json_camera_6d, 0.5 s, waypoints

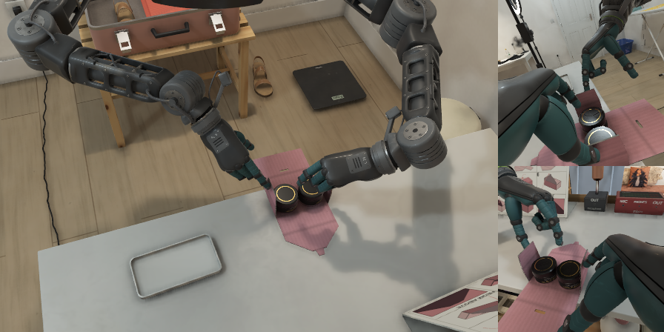R 18 -2 1019, 54 37 76, 30 75 -58, 67, tips 15 -9 124, 15 102 125, 6 44 74, -10 40 66. L 144 28 985, -37 38 85, 90 -9 43, 45, tips 15 -6 124, 15 -87 126, 7 -44 74, -10 -40 66. Base. Camera 1723, 1 -61 -80
{"right": {"position": [0.018, -0.002, 1.019], "rotation": [0.786, -0.543, -0.296, 0.302, 0.755, -0.583], "gripper": 0.067, "thumb": [0.015, -0.009, 0.124], "index": [0.015, 0.102, 0.125], "middle": [0.006, 0.044, 0.074], "ring": [-0.010, 0.040, 0.066]}, "left": {"position": [0.144, 0.028, 0.985], "rotation": [-0.242, -0.921, 0.306, 0.896, -0.092, 0.434], "gripper": 0.045, "thumb": [0.015, -0.006, 0.124], "index": [0.015, -0.087, 0.126], "middle": [0.007, -0.044, 0.074], "ring": [-0.010, -0.040, 0.066]}, "base": [0.000, 0.000, 0.000]}

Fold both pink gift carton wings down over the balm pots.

{"right": {"position": [0.043, -0.004, 1.030], "rotation": [0.786, -0.543, -0.295, 0.303, 0.754, -0.582], "gripper": 0.067, "thumb": [0.015, -0.009, 0.124], "index": [0.015, 0.102, 0.124], "middle": [0.006, 0.043, 0.074], "ring": [-0.010, 0.040, 0.066]}, "left": {"position": [0.119, 0.040, 0.986], "rotation": [-0.245, -0.931, 0.270, 0.908, -0.122, 0.401], "gripper": 0.045, "thumb": [0.015, -0.006, 0.124], "index": [0.015, -0.088, 0.125], "middle": [0.007, -0.044, 0.074], "ring": [-0.010, -0.040, 0.066]}, "base": [0.000, 0.000, 0.000]}
